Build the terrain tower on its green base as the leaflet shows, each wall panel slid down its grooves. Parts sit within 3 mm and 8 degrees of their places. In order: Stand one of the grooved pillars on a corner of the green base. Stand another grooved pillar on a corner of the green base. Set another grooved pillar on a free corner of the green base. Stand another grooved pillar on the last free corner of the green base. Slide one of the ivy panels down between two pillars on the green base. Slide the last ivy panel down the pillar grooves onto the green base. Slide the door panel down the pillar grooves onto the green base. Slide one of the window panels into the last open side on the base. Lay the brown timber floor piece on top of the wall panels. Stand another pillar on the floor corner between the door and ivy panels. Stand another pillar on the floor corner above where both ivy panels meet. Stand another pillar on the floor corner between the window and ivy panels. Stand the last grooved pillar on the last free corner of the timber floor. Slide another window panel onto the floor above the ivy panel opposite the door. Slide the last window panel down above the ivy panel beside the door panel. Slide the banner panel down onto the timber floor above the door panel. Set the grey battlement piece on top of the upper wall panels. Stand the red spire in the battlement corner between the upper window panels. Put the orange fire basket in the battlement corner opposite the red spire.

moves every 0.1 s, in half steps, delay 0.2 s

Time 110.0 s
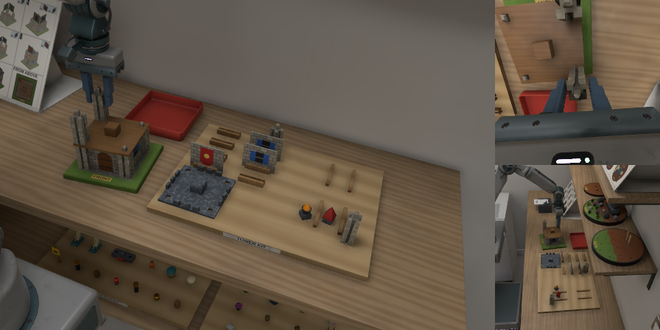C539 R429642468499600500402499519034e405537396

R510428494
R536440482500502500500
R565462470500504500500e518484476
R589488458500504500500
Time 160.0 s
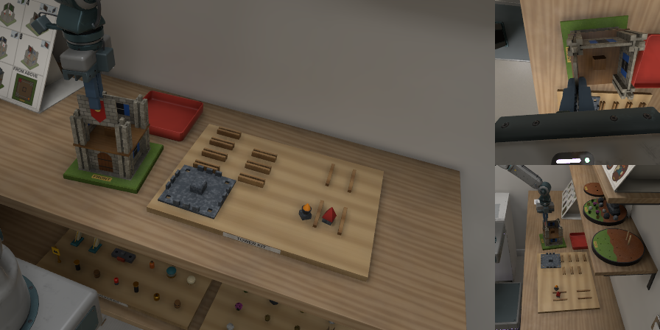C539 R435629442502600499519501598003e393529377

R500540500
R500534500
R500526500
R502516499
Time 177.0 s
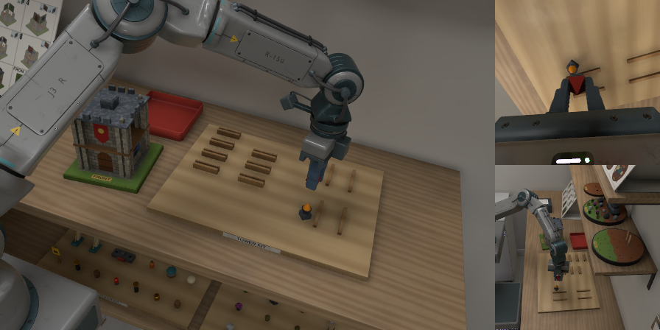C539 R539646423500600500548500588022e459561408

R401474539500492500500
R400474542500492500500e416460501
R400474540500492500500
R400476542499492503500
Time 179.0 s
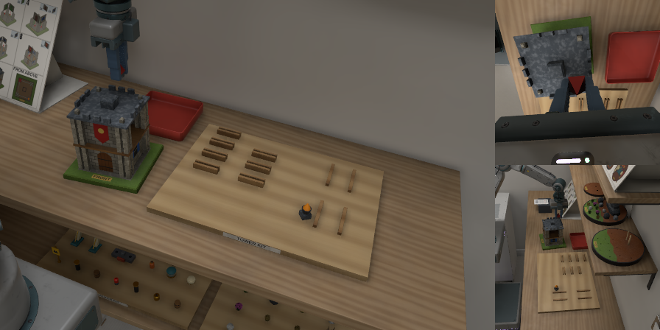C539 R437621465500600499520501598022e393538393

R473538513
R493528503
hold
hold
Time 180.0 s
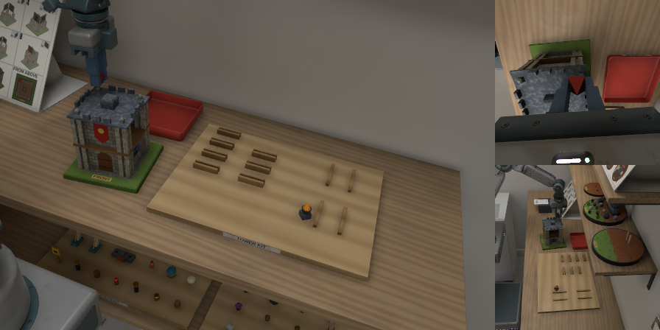C539 R430629468500600499519501598022e389541396

R502512499
R502512499
R500512500
R500512500
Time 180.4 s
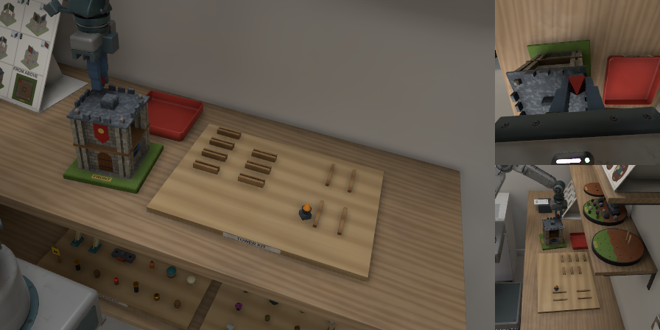C539 R430632468499600500519501598022e390542397

R500508500
R500504500
R500502500
hold
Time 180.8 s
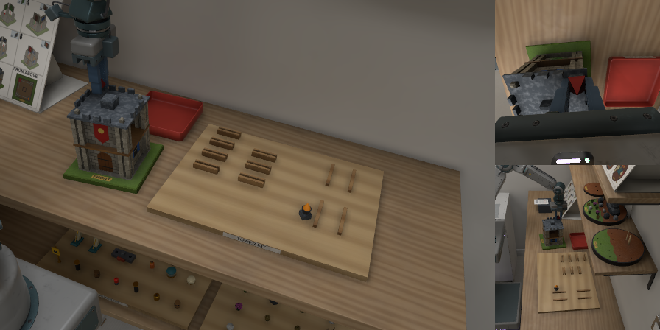C539 R430634468499600500519501598022e389542397

hold
R500502500500500500510
hold
hold
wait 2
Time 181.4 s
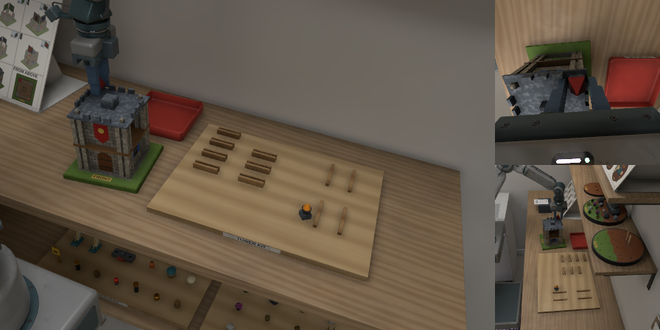C539 R430634468499600499519501598032e389542397

hold
R500484500
R502464499
R501440497
R507428495500498500500
R529440486500496500500
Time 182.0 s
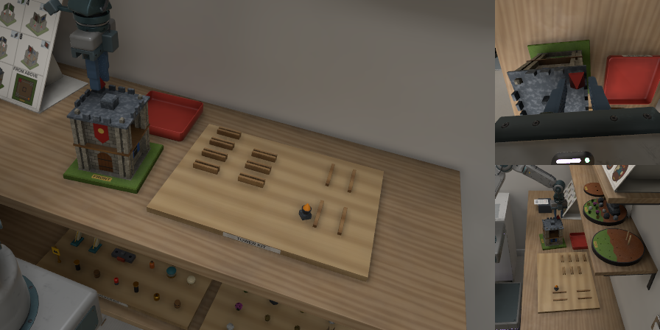C539 R430627468499600500519501598032e390540395

R557468475500494500500e523486489
R583500465500490500500e530490499
R595520458500488500500
R603532455500488500500
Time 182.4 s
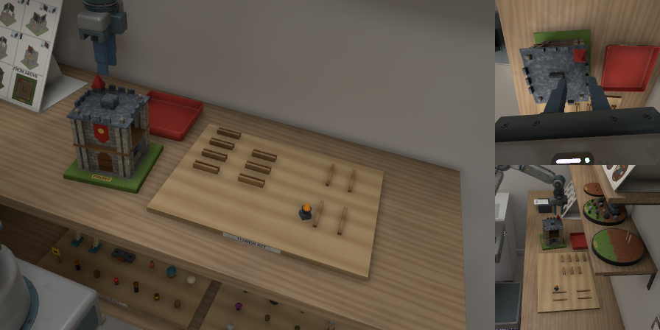C539 R440620464499600500514500599032e395537392

R603534455500486500500
R601536456499486498500
R601534456499488498500
R601534456500488500500e550512523
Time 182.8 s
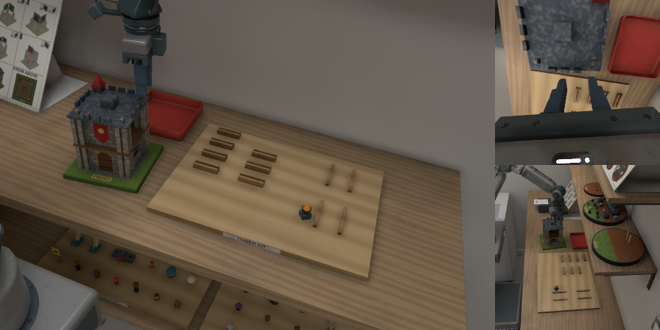C539 R462626454499600500504500600032e405536394

R601534456500488500500
R601534456500488500500
R601534456500486500500
R601534456500486500500
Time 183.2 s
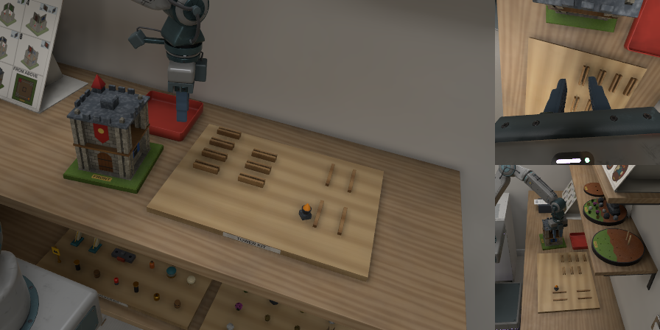C539 R483634445499600500496500600032e417539399

R601534456499488498500
R601534456499488498500
R601534456500488500500e571532517
R601534456500488500500e575536515
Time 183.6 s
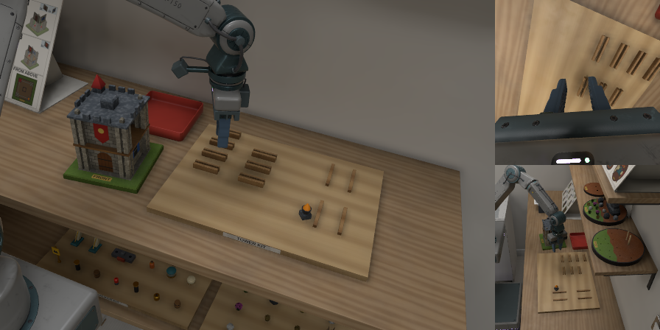C539 R504641435499600500486500599032e432543402

R601534456500488500500e579538510
R602534458502486499500e581538503
R601536456501486497500
R595536458499488498500
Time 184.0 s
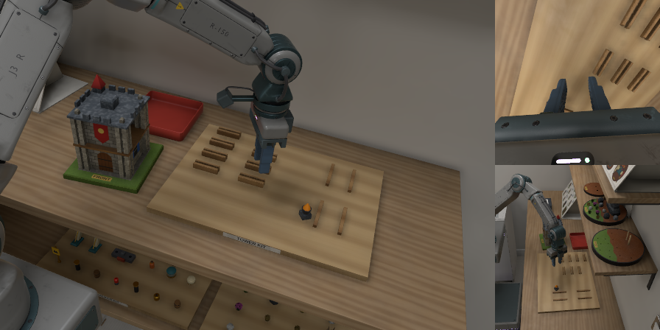C539 R525648426498600500477499597032e449551405

R586536462500490500500
R561534474500492500500
R535528484
R513516495
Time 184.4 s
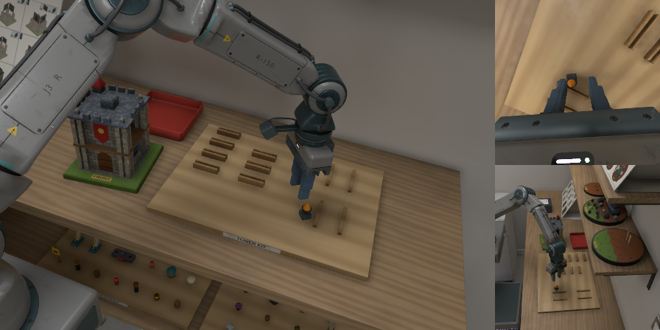C539 R543656418498600500469499595032e464560403

hold
hold
hold
hold
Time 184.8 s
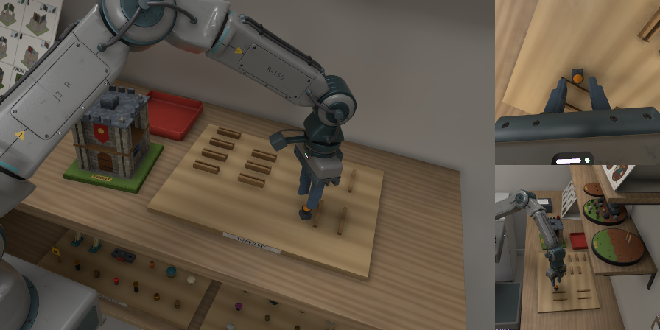C539 R544658418499600500469499595032e466562403

hold
R500510500500500500494
R500520500
R500532500
R500538500
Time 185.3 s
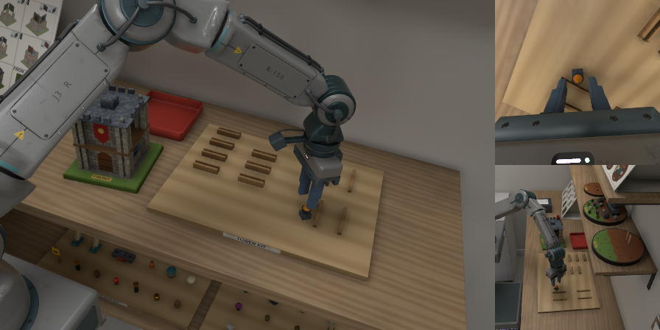C539 R544659418499600500469500595026e467563403

R498538501
R501530502
R500520500
R500514500
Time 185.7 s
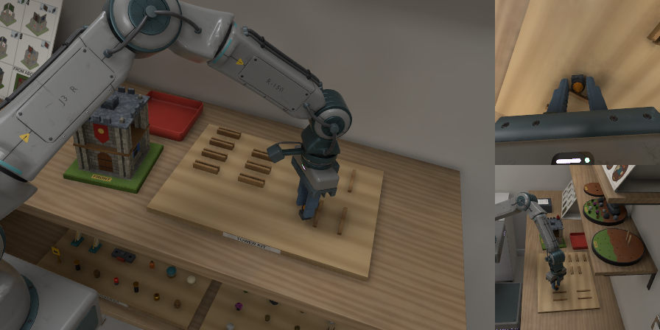C539 R544667418499600500469500595026e469566404

R500508500
hold
R500500500
hold
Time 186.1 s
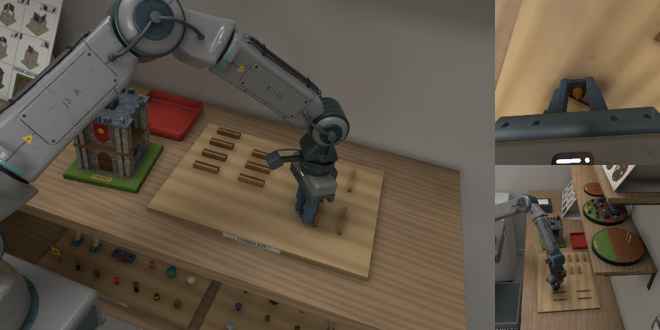C539 R544670418499600500469500595026e469567405

R500500500500500500474
hold
hold
hold
hold
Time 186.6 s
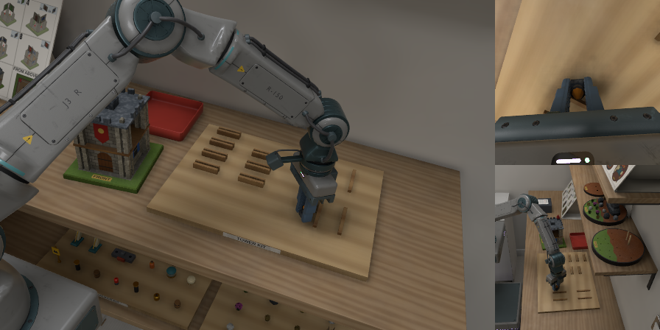C539 R544670418499600500469500595020e469567405

hold
R498498501
R492486501
R480472504499502498500
R454456509500508500500e451462507
R429448517500512500500
R409446521500514500500
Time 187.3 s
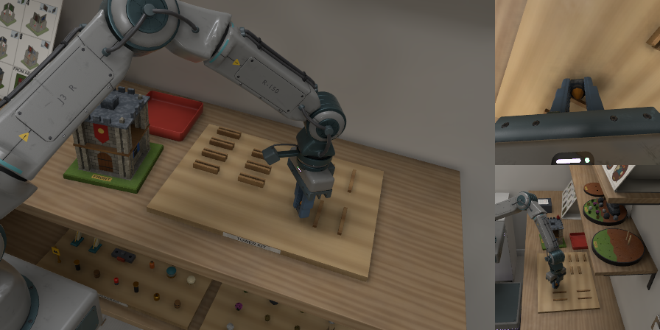C539 R540664419499600500471500596020e464562405

R401448522500514500500
R397452523501516502500
R396454524499516503500
R397454522498516501500e411454486
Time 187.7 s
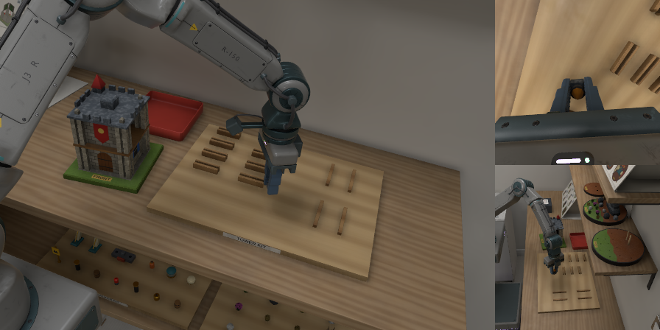C539 R520653423500600501482499598020e446550404

R397454523500514500500e410458480
R396454524500514500500
R397454523499516503500
R397454523499516503500
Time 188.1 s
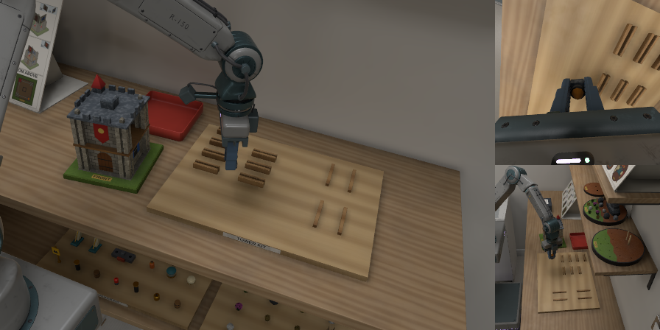C539 R498644428500600500492500600020e428540400

R397454523501516502500
R397454523500516500500
R397454523500516500500e436474452
R396458524498514501500e440480453
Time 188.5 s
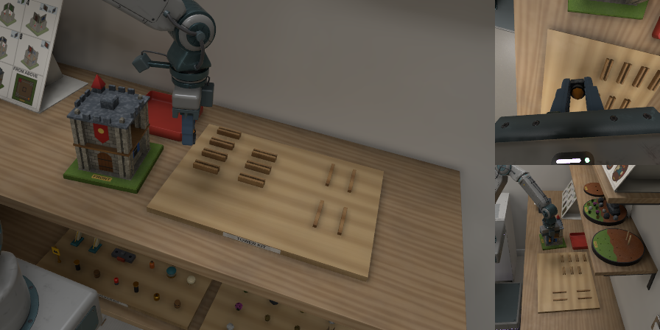C539 R476634433499600500504500600020e413533390

R396462524499514503500e449482453
R399476523501516502500
R411492520500514500500
R439512515500510500500
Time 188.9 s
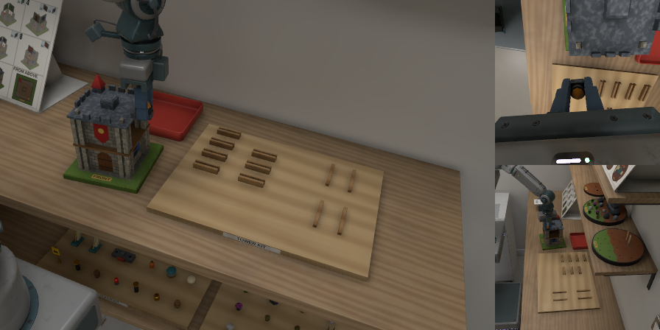C539 R455626438499600500515500599020e402529380

R471522509
R493518503
hold
hold
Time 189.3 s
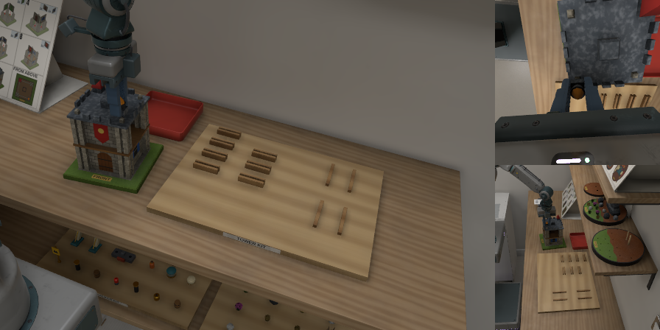C539 R447629440499600500520500598020e398529380

R500500500
R500502500
R500504500
R503506501499500503500
R503508501
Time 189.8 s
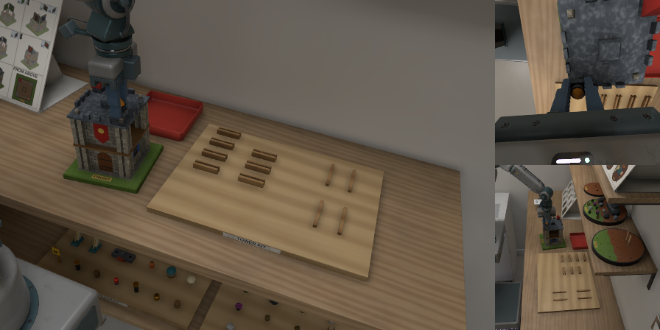C539 R446629440499600500519500598020e398529380

R503510501
R500510500
R500510500
R500512500
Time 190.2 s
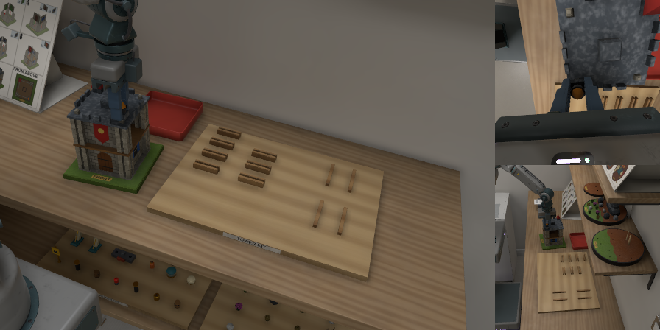C539 R447631441498600499519501598020e398530382

R500512500
R500508500
R500506500
hold
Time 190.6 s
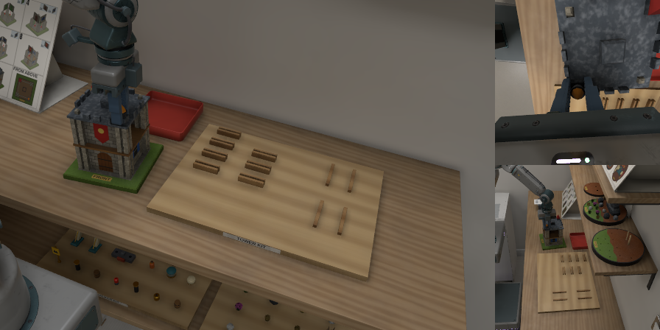C539 R447634441498600499519501598020e398531383

hold
R500500500
hold
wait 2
R500500500500500500510
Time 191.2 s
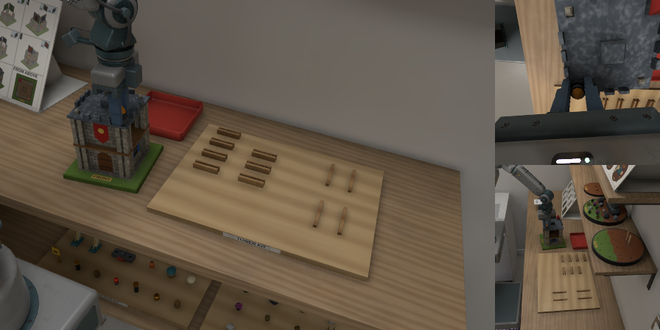C539 R447634441498600499519501598020e398531383

hold
hold
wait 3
R502490499
R502476499
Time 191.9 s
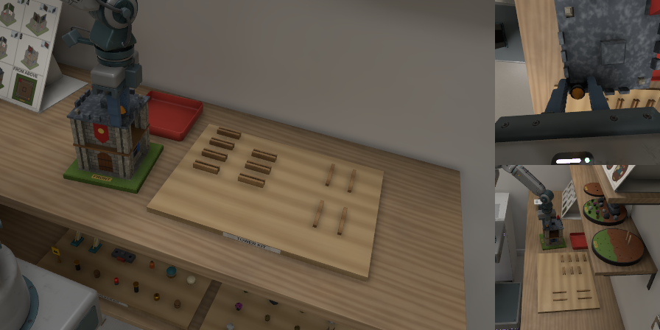C539 R447634441498600499519501598030e398531383

R500452500
R499432496
R492430484
R483440468
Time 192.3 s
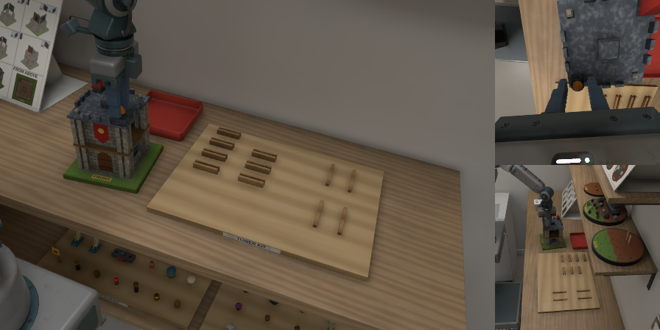C539 R447624440498600499519501598030e399528377

R472462451
R466480440e571466392
R464492437e628472383
R470500441e656488393
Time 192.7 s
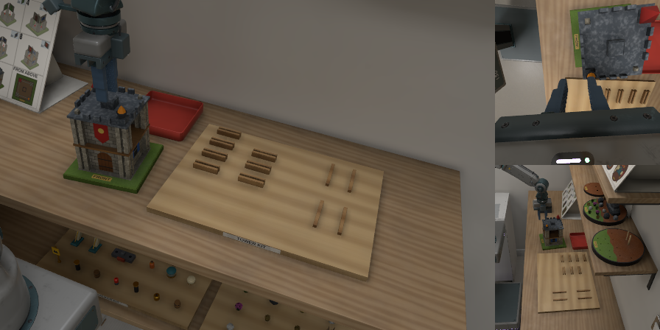C539 R441615431499600500519501598030e407521359

R473500448e634506415
R469500450e596514432
R464496441e575516434
R463496433e562520433
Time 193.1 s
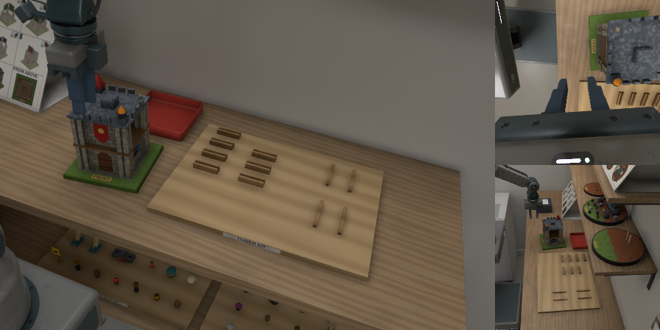C539 R434615418499600500519501598030e435521339

R471496443e543518446
R479498463e525512466
R489500483e510504487
Re503502497
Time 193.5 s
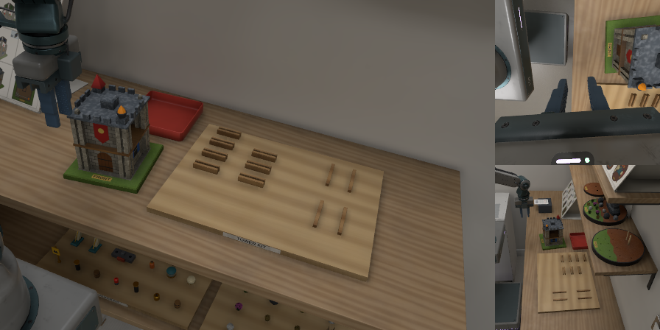C539 R429614408499600500519501598030e444524328

R500500500499500498500
hold
R500500500500500500500
R500500500
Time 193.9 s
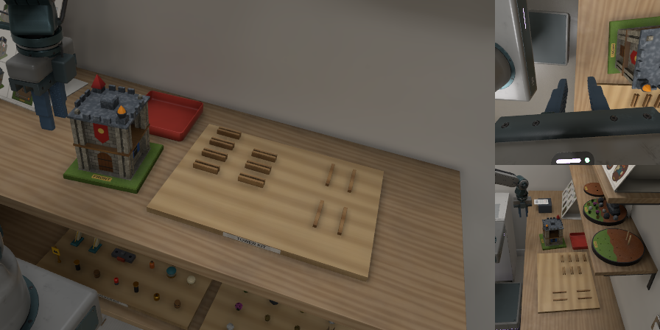C539 R428614408500600499519501598030e445524327

hold
hold
hold
hold
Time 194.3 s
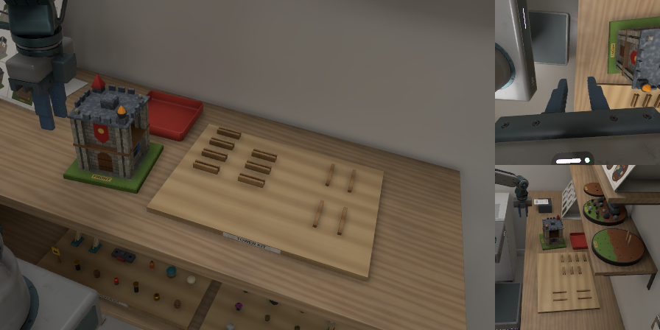C539 R428614408499600499519501598030e445524327

hold
hold
hold
hold
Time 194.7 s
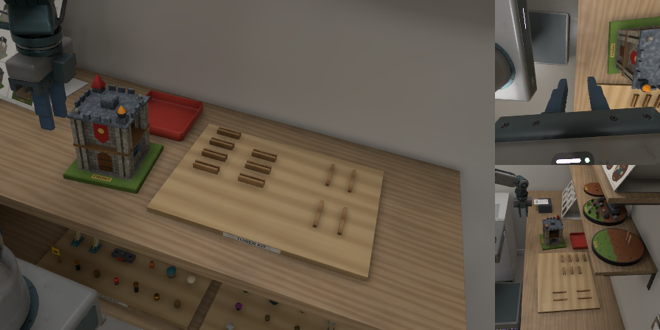C539 R428614408499600499519501598030e445524327

hold
hold
hold
hold
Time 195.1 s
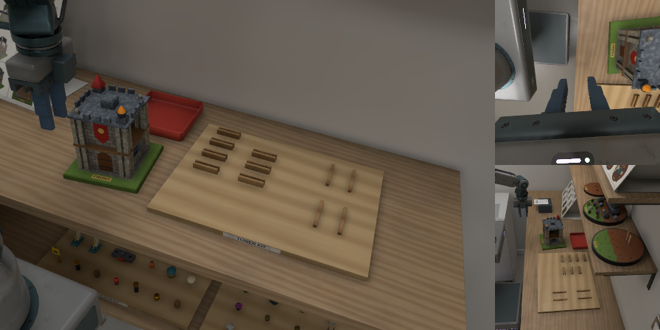C539 R428614408499600499519501598030e445524327

done
